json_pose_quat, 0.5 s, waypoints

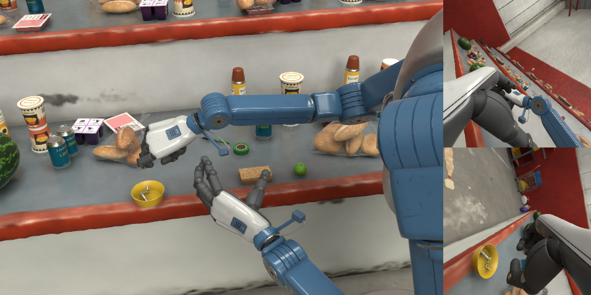R 856 78 158, 58 -8 -81, 34 93 15, 11, tips 24 44 154, 25 90 156, 9 62 106, -14 57 94, -30 56 84. L 535 94 278, 58 -80 14, -76 -59 -26, 136, tips 21 15 175, 30 -148 177, 6 -149 178, -18 -150 173, -40 -147 146. Camera -24 834 963, 52 -65 -55, -79 -61 -4
{"right": {"position": [0.856, 0.078, 0.158], "rotation": [0.308, 0.187, 0.933, 0.020], "gripper": 0.011, "thumb": [0.024, 0.044, 0.154], "index": [0.025, 0.090, 0.156], "middle": [0.009, 0.062, 0.106], "ring": [-0.014, 0.057, 0.094], "little": [-0.030, 0.056, 0.084]}, "left": {"position": [0.535, 0.094, 0.278], "rotation": [0.251, 0.538, -0.375, 0.712], "gripper": 0.136, "thumb": [0.021, 0.015, 0.175], "index": [0.030, -0.148, 0.177], "middle": [0.006, -0.149, 0.178], "ring": [-0.018, -0.150, 0.173], "little": [-0.040, -0.147, 0.146]}}

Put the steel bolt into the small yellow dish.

{"right": {"position": [0.824, 0.065, 0.180], "rotation": [0.303, 0.188, 0.934, 0.016], "gripper": 0.021, "thumb": [0.024, 0.037, 0.154], "index": [0.024, 0.096, 0.156], "middle": [0.008, 0.062, 0.106]}, "left": {"rotation": [0.250, 0.539, -0.375, 0.711]}}
